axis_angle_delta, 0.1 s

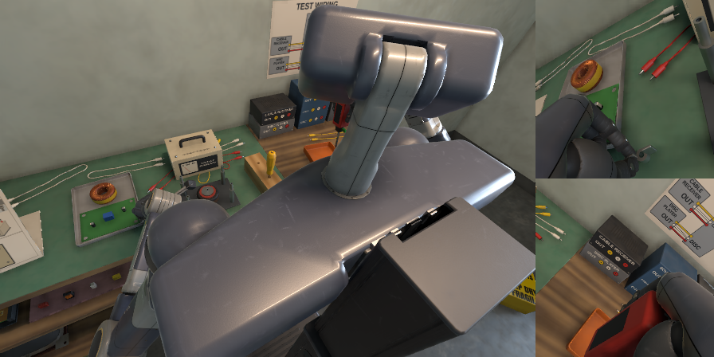R 396 -374 321, 0 0 -100, 100 0 0, 36, tips 14 13 124, 20 64 127, 3 64 127, -13 56 122, -28 56 109. L 448 257 53, 5 0 -100, -92 -38 -5, 0, tips 15 -40 124, 16 -53 125, 7 -45 63, -10 -43 56, -22 -42 50. Base. Camera -118 230 789, 57 -38 -73, -48 -87 8

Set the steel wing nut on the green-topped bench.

right position: 0.0 0.0 0.1; gripper: 2.1; thumb: 0.4 3.6 -0.9; index: 0.0 -2.3 -0.8; middle: 0.1 -1.3 -0.5; ring: -0.1 0.1 0.0
left position: -0.1 0.0 -2.4; rotation: -0.11 -0.75 0.65 0.2; thumb: 0.1 -1.2 -0.5; index: 0.2 1.2 -0.5; middle: 0.0 0.0 0.0; ring: 0.0 0.0 0.0; little: 0.0 0.0 0.0
base: 0.0 0.0 0.0
